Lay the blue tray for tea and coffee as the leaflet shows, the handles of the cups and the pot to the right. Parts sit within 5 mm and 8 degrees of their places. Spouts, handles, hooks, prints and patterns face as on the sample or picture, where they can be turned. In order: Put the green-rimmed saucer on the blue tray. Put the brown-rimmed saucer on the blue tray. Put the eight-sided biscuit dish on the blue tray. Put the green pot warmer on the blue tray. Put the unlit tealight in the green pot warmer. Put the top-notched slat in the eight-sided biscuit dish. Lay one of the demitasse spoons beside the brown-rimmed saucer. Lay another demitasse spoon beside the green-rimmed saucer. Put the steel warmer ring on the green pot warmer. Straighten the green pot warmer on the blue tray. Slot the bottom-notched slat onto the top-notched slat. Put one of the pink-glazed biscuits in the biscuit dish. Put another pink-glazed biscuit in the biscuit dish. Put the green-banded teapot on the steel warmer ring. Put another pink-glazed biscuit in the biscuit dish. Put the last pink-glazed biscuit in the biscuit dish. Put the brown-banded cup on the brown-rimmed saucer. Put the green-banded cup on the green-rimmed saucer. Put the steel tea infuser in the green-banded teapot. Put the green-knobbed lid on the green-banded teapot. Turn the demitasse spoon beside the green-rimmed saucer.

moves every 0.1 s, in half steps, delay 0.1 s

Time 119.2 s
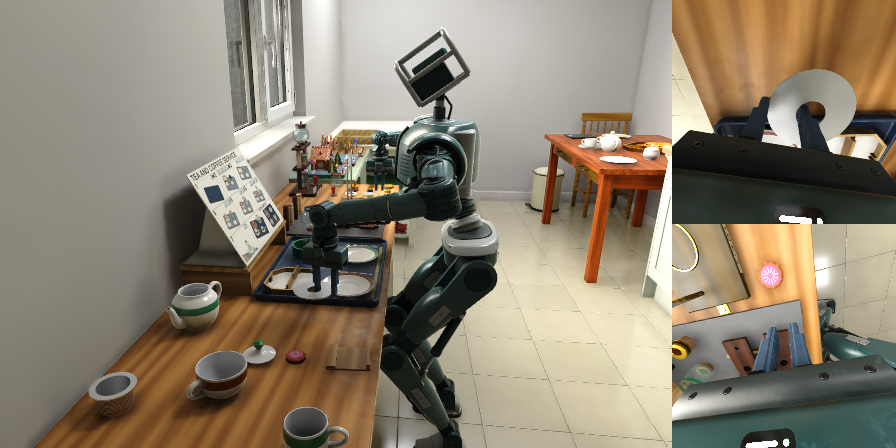C519 R543636758501600499599499485015e616583774 L490648550500600499408500539037e553575514

L489494610502500500500
Re502500500 L489494610e416496533
L491494610e411492540
L489492610
L491494610
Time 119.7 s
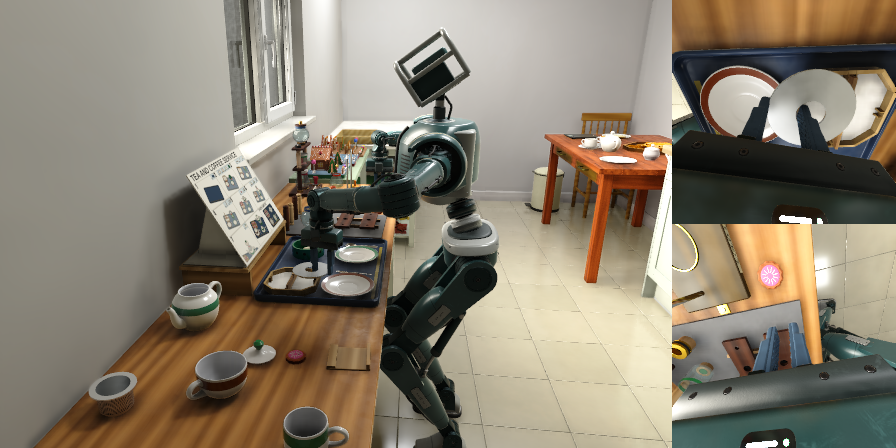C519 R543636758501600499599499485015e616583774 L487647580500600499408500539037e530575522

L491494610
L491494610
L489494610
L489496610e427498588
L491496610
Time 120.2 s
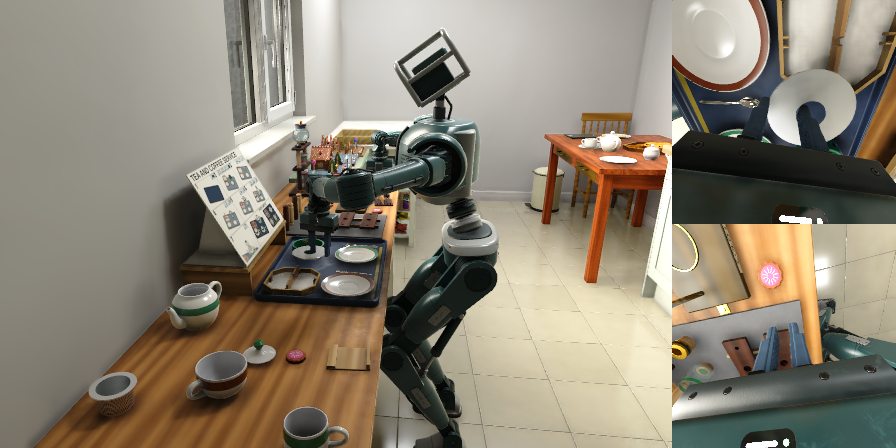C519 R543636758501600499599499485015e616583774 L484646610500600499408500539037e507576540

L491496610
L490496608
L491500600
L492504586
L495510560
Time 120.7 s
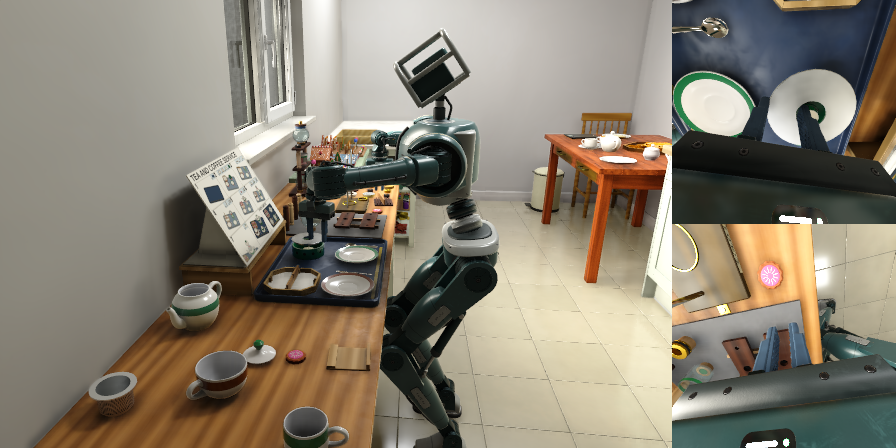C519 R543636758501600499599499485015e616583774 L481645639500600499408500539037e493577566

L496514534
L498510514
hold
hold
hold
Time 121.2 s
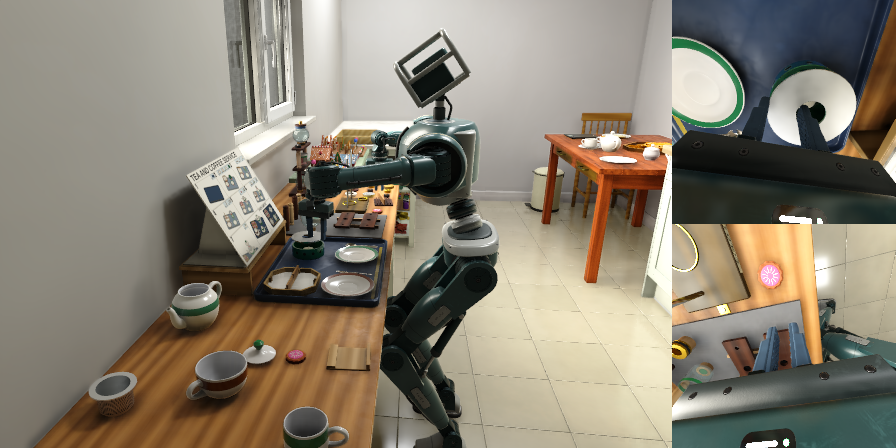C519 R543636758501600499599499485015e616583774 L480648648500600500408500539037e490579575

L500508498502502500500
L502518498
L502522500
L500518500502500500500
L498516500
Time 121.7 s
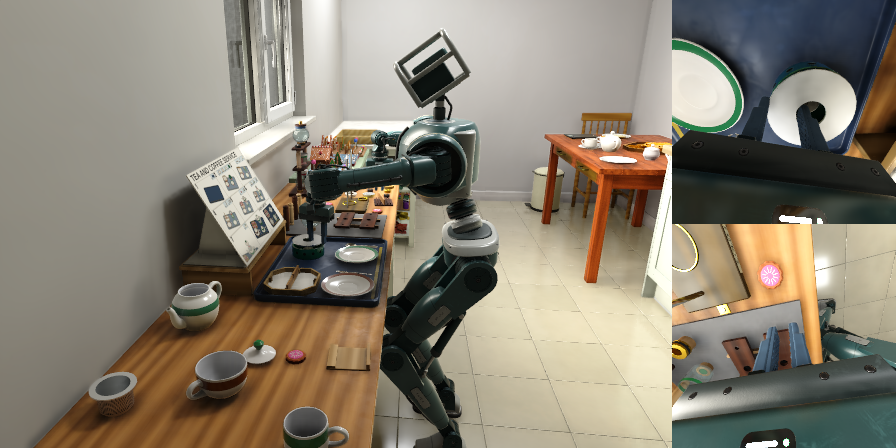C519 R543636758501600499599499485015e616583774 L481651648500600501408500540037e491581575

L500512500
L500506500
hold
hold
L500502500500500500512
hold
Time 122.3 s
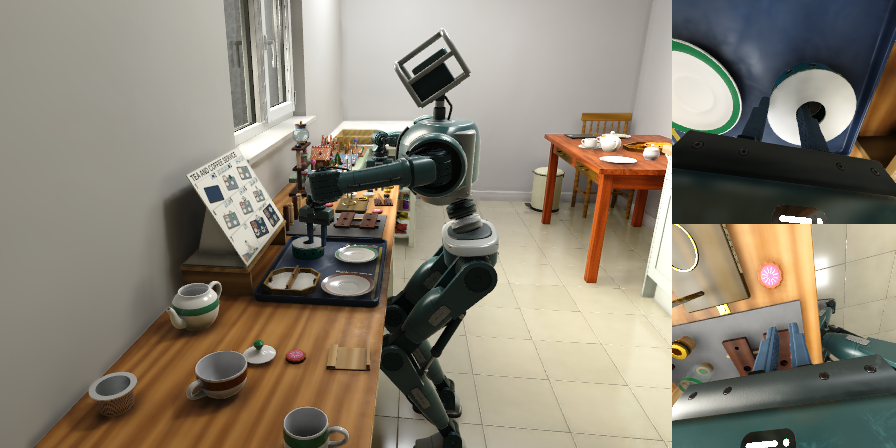C519 R543636758501600499599499485015e616583774 L481653648500600501408500540037e491582574

hold
hold
hold
hold
R507508541500494500503 L502480496
R514518584500488500500 L503458488
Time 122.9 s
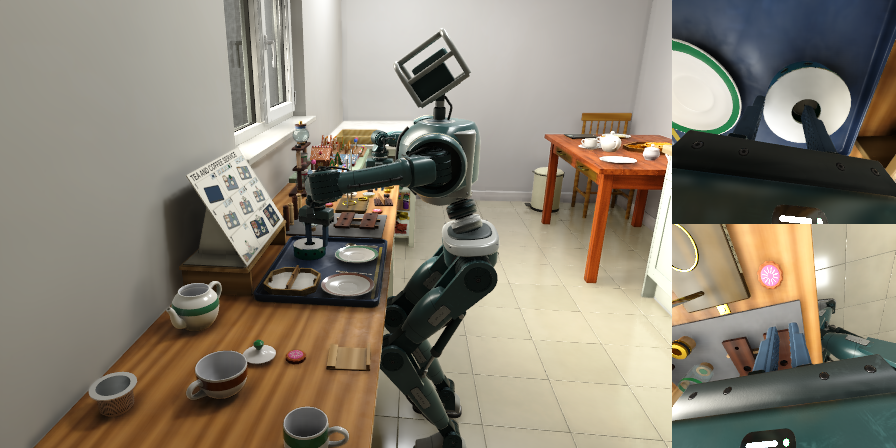C519 R543636759501600499599499486015e616583774 L481653647500600501408500540049e491582574

R519522601500486500500 L510450469
R519520601500486500500e513504491 L516458449e514468447
R517516601502486500500e502506496 L523472426
R517518601502486500500e496500502 L528482411
R517522599502486500500e491496505 L531490403
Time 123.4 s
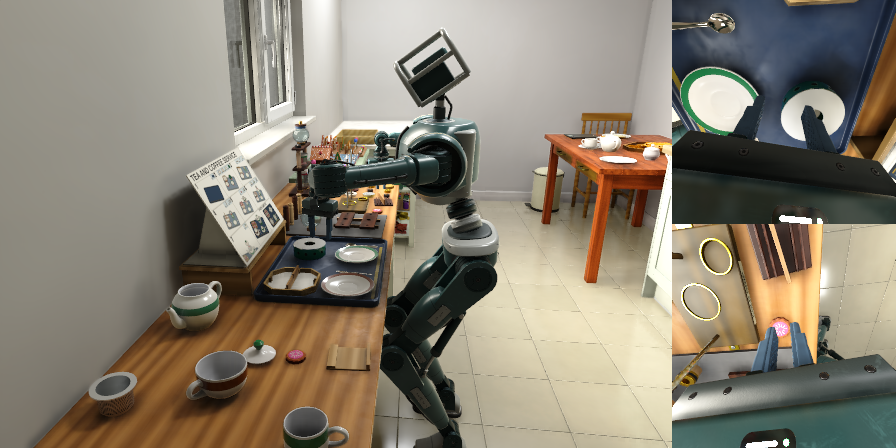C519 R548642786501600499600499499018e621584771 L485643634500600502408499540049e494575563

R517524593500486500500e485498508 L531492403498500500500
R515526580500488500500e483496510 L531494403
R509524561502490500500e483496510 L532492401
R504514533e491496505 L530492401
Re496502502 L529492403
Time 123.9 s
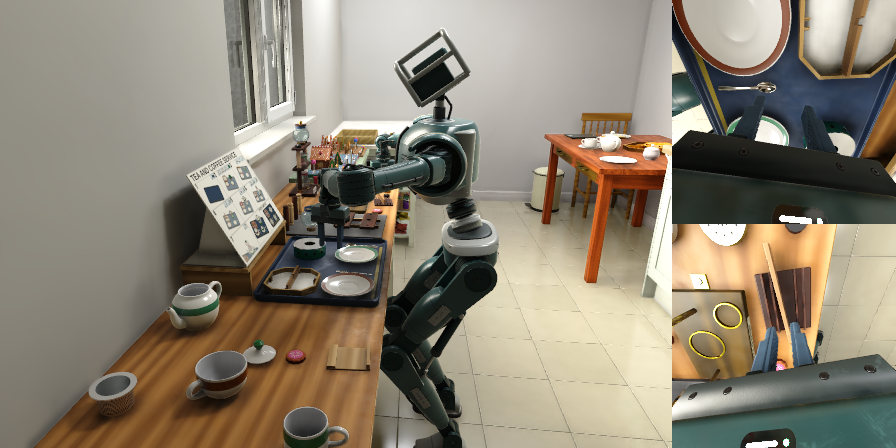C519 R551648807501600499600499509018e617583773 L494640608499600501408499540049e509573538

L531494403
L532492401
L530492401
L525492402
L527492402498500500500
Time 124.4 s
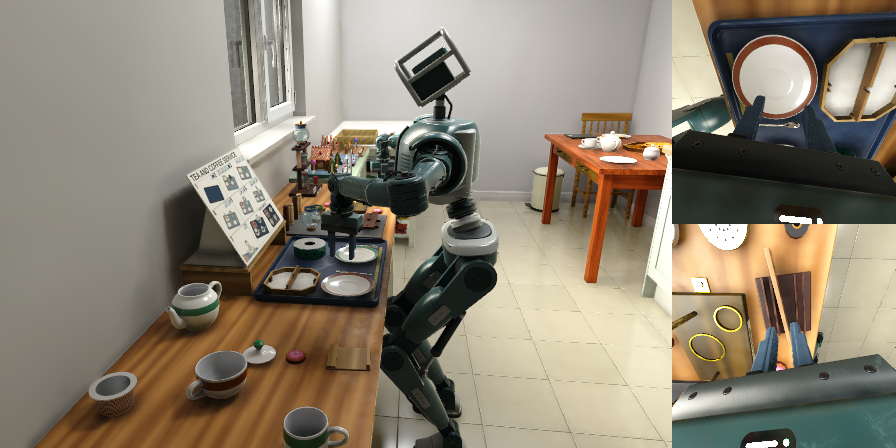C519 R552648807501600500600499510018e617583773 L502638581499600501408499540049e538574519

L530492401
L531492403
L533494407e609512498
L529494421e590516504
L521494438e566506506
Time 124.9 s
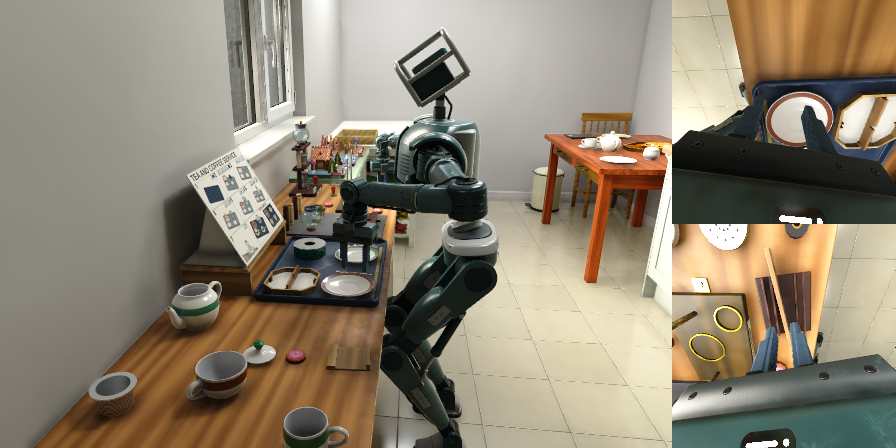C519 R552648807501600500600499510018e617583773 L511636556500600501408499540049e570576513

L512496465e530498505
Le506500503
hold
hold
L489504529498516500500
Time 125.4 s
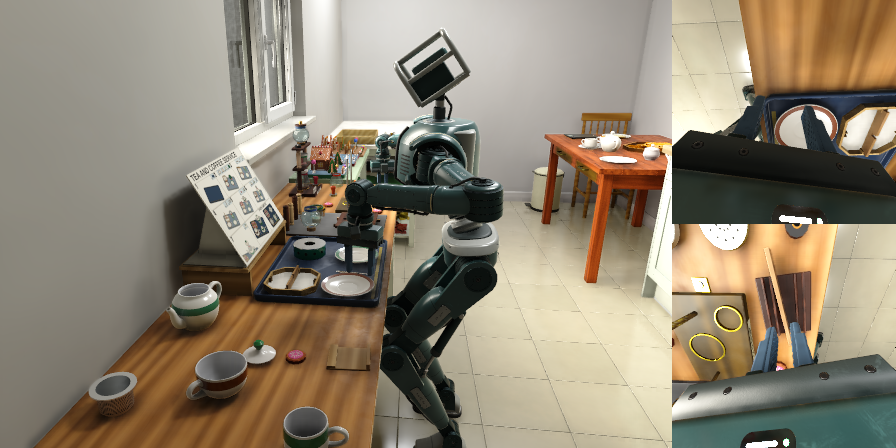C519 R551648807501600500600499510018e617584773 L513635550500600500408500540049e579577514

L477508556496530502500
L468508567496536502500
L466508565498536502500
L466508567498538504500
L468508569498538504500
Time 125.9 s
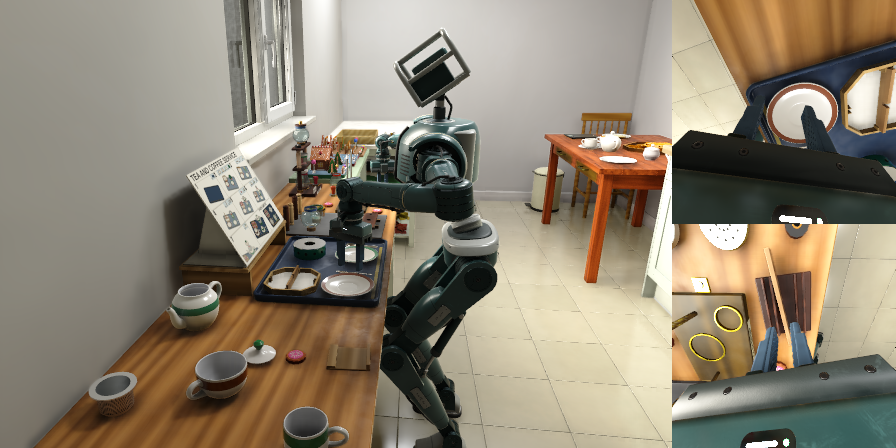C519 R551648807501600500600499510018e617584773 L506637564498600498423500564049e562575513

L471508573498536504500
L475506576498536504500
L481506576498538504500e410496530
L487508577500538504500e413494534
L491508575500536504500e421494539
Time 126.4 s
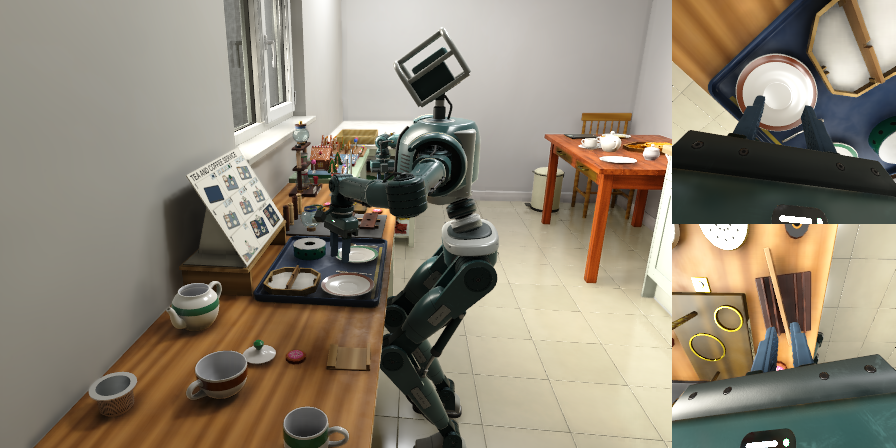C519 R551648807501600500600499510018e617583773 L499639584494600496450500587049e537574519

L496508572500536504500
L500508572500536504500
L500508572500536504500
L496506572500536504500
L490506569500538504500
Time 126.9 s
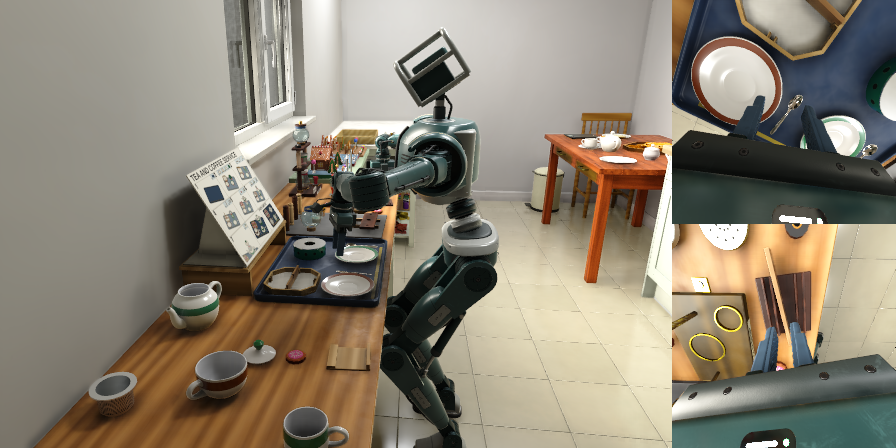C519 R551648807501600500600499510018e617583773 L498642604489599498482500598049e517574531

L486508571502538502500
L484508571502536502500e448496562
L482508572502536504500e454498563
L482506572502536504500e458500564
L484508573502536504500
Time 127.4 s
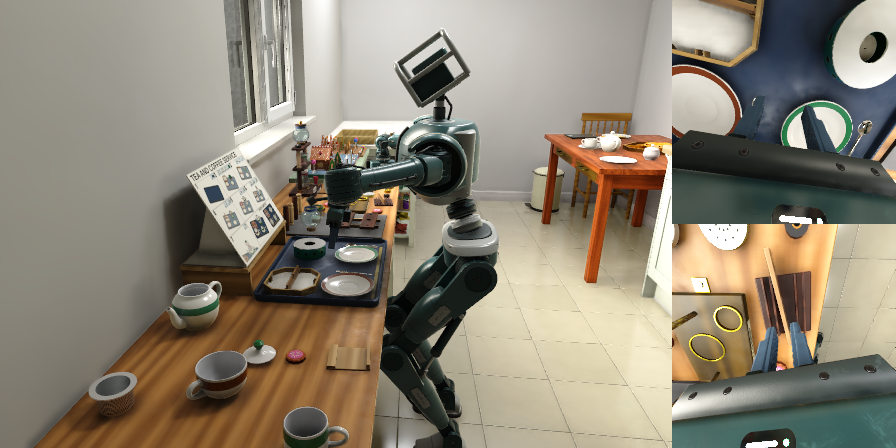C519 R551648807501600500600499510018e617584773 L493644624486599502517500599049e502575547

L484508571502536504500
L484512567502534504500
L485518559502530504500
L489530539502520502500
L492540519
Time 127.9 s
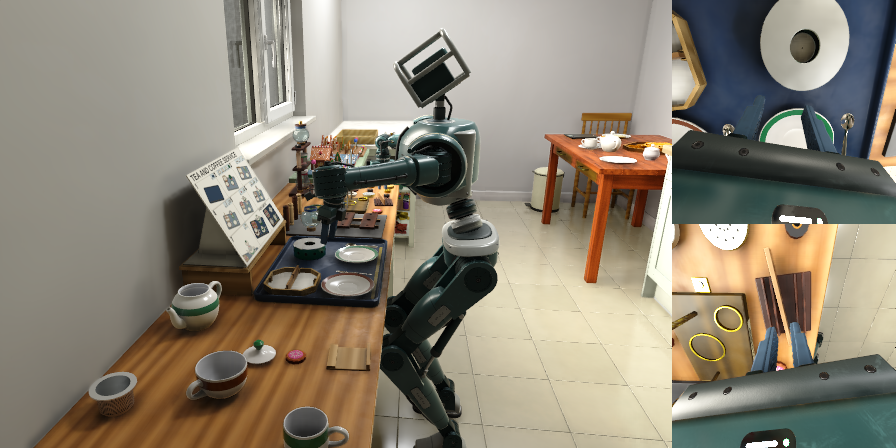C519 R551648807501600500600499510018e617584773 L489647641485599508546500589049e494577563

L495540506502502500500
L496536502
L498532502
L498528502
L496522502
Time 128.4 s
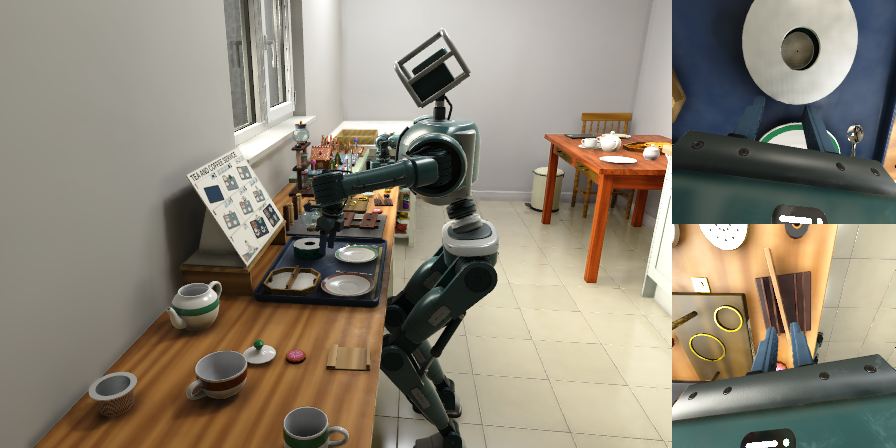C519 R551648807501600500600499510018e617584773 L488657643485598509548500588049e493582566

L494514503
L491506505
L491500505
L491498505
L492500503
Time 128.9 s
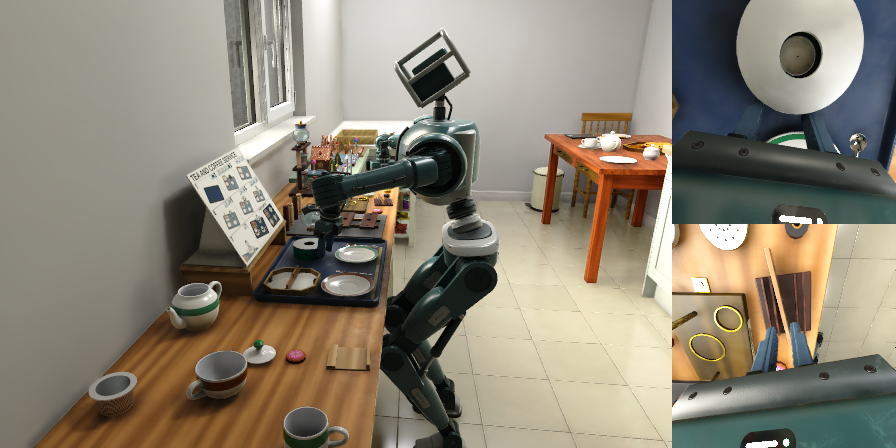C519 R551648807501600500600499510018e617584773 L486660644485598509547500588049e493584567

hold
hold
L500500500
hold
hold
L498500502
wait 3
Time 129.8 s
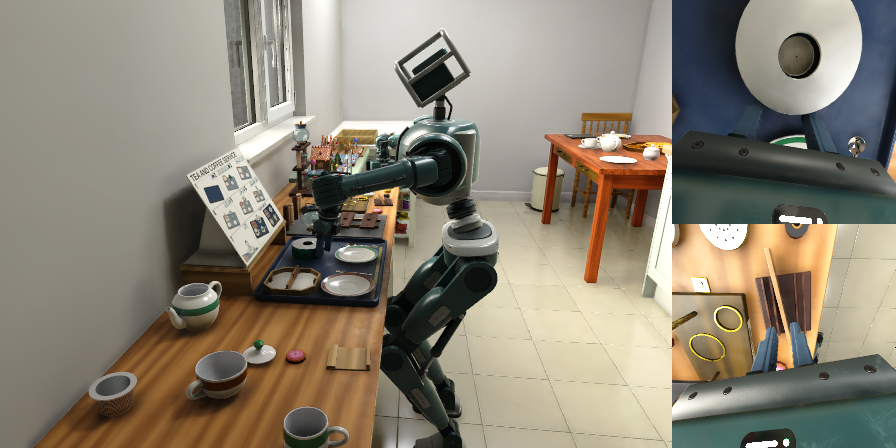C519 R551648807501600500600499510018e617584773 L485660644485598509547500588049e493584568

L504486496
L511470495
L509452495
L507442493
L508442479498496500500
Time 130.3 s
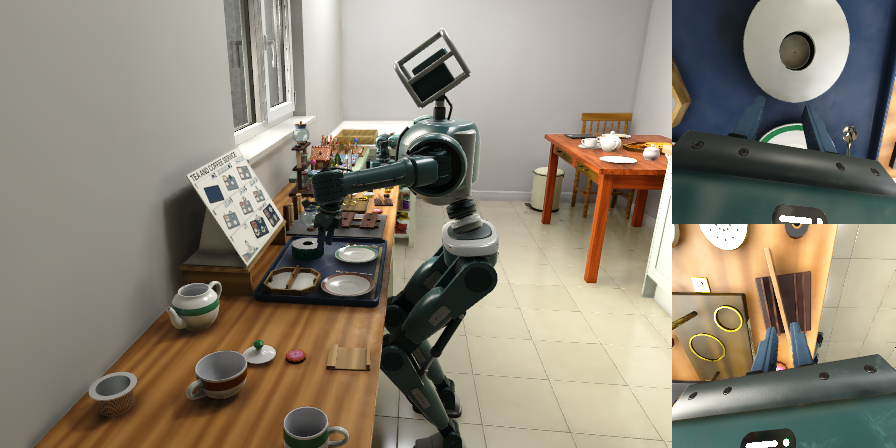C519 R551648807501600500600499510018e617584773 L486652643485598509547500588049e493581566

L513452457498492498500
L518468428498484496500
L525482404498480496500
L528490395497478494500
L529492393497476494500e567486407
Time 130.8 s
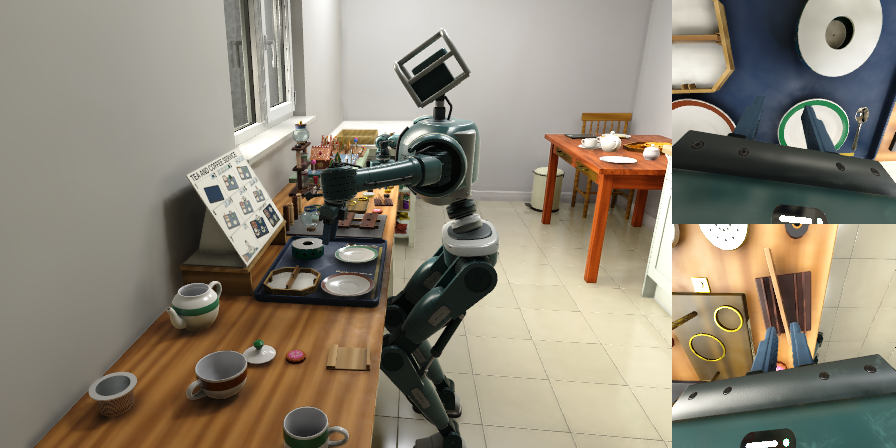C519 R551648807501600500600499510018e617584773 L492642626486599506536500593049e499575551

L525492392497476494500
L520490394499478494500
L515490391499478494500
L509490390497476494500
L509490390497476494500
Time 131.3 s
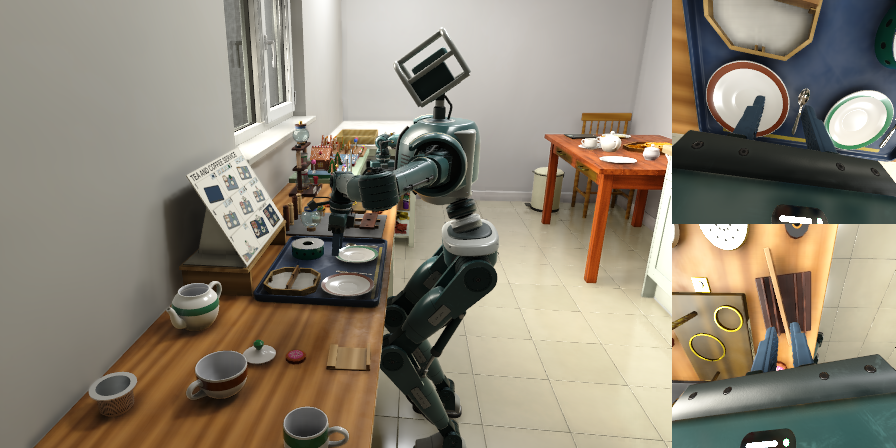C519 R551648807501600500600499510018e617583773 L497640596491600502515499599049e522573527

L515490391499478494500
L525492392499478494500
L532492395499478494500
L540490400499478494500
L545490403498478496500e622518494
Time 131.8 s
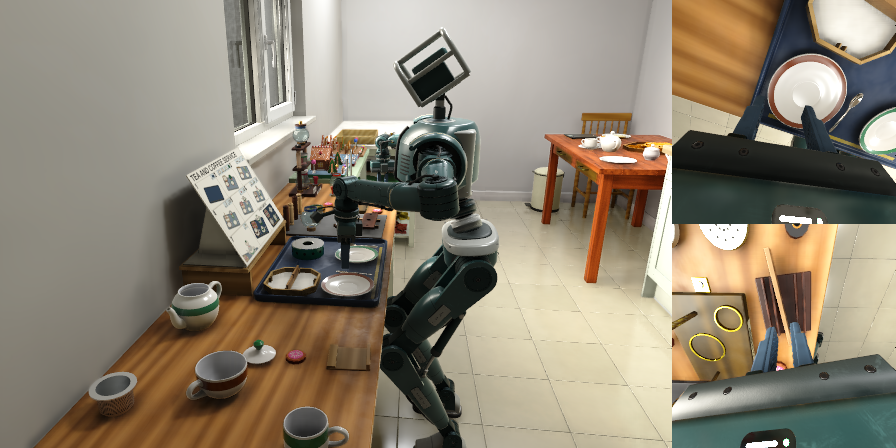C519 R551648807501600500600499510018e617583773 L504637568497600500494500600049e554575514

L542492412500480496500e609514500
L535494427500482496500e580508507
L521496456498490496500e544504505
L508498485
hold
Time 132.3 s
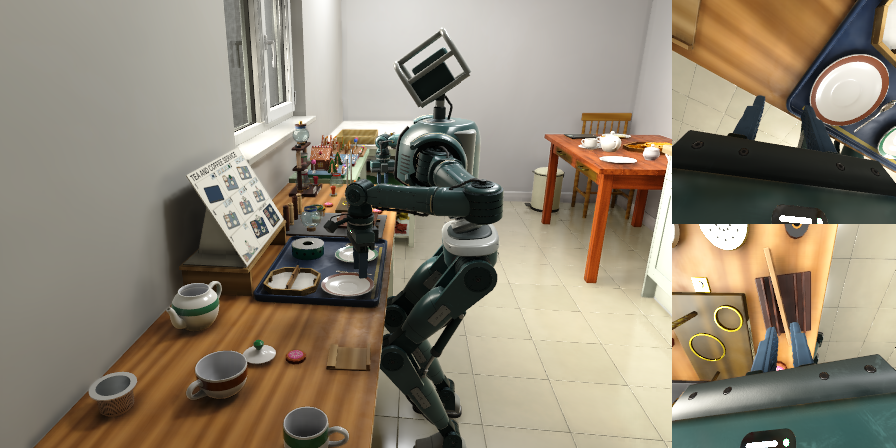C519 R552648807501600500600499510018e617584773 L513635550500600500480500598049e579578514

hold
R500514502500500498500
R500530502
R500538500
R502538500
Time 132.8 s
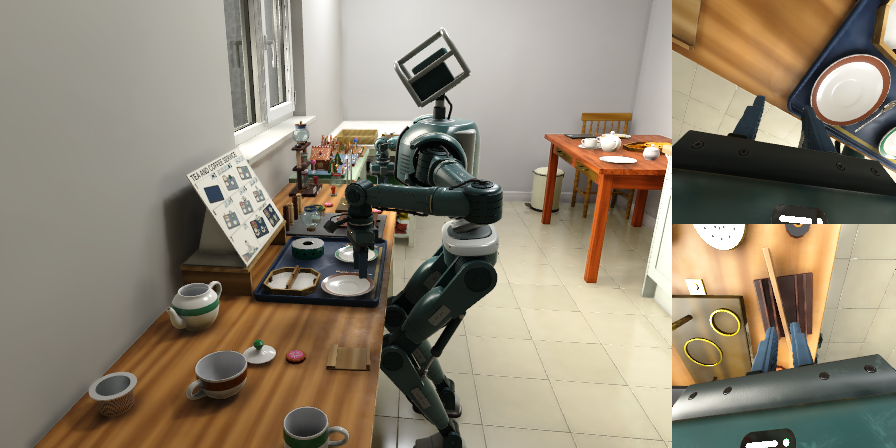C519 R551652807502600500600498510018e616583774 L513636550500600500480500598049e579578514

R502532500
R500528500
R500522500
R500516500
R500508500
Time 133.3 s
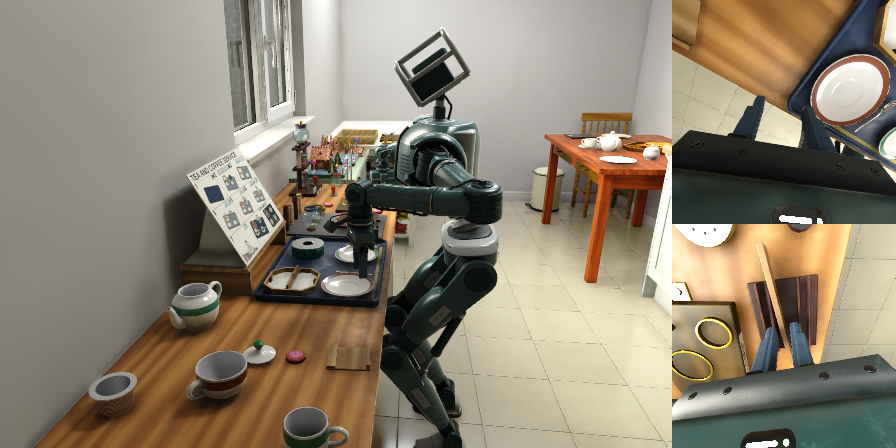C519 R552660807502600500600498509018e614582775 L513636550500600500480500598049e579578514

hold
hold
R500500500500500500482
hold
hold
hold
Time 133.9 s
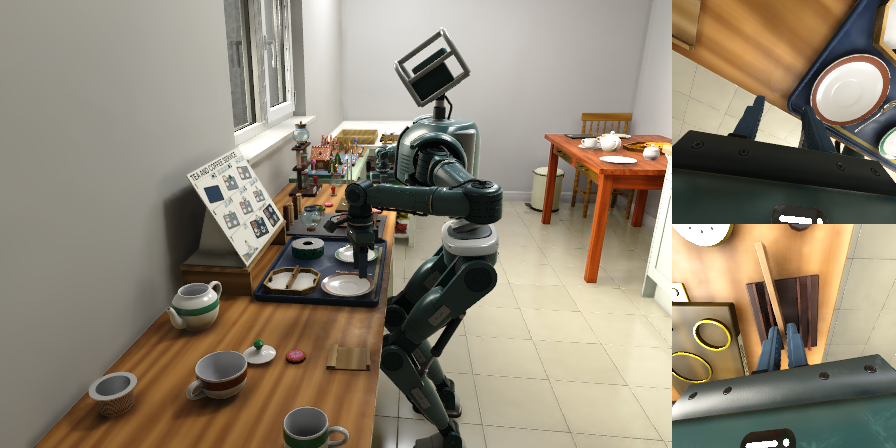C519 R552661807502600500600498509006e614582775 L513636550500600500480500598049e579578514

hold
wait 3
R500478500
R500456500e513504493
R500444500e513504493
R500438500e509506495
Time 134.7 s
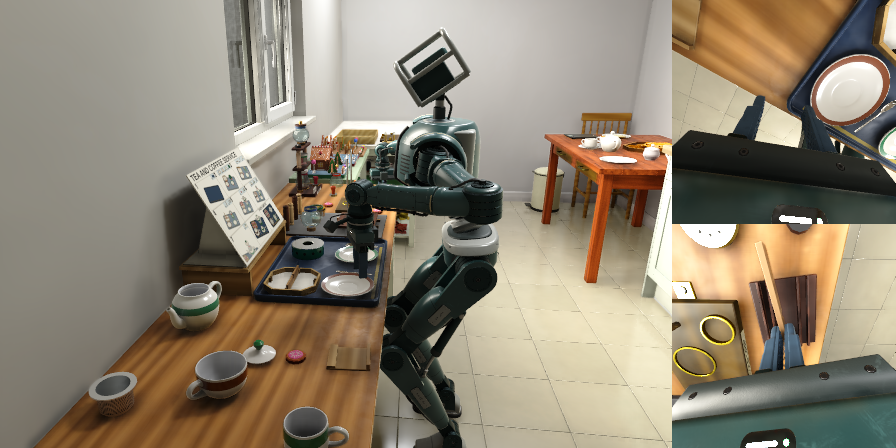C519 R552656807501600500600499509005e615582774 L513636550500600500480500598049e579578514

R500434500
R500434500
R500434500
R502430500
R506424499e500502500
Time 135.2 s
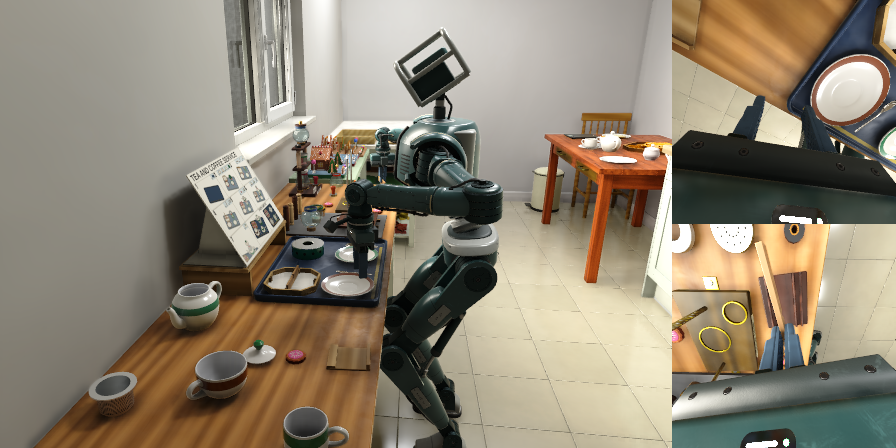C519 R551638807501600500600499509005e617582773 L513636550500600500480500598049e579578514

R510418497
R514414498e506484499
R519410496e506464501
R521406496e506456501
R521406496e504456500 Le498498500
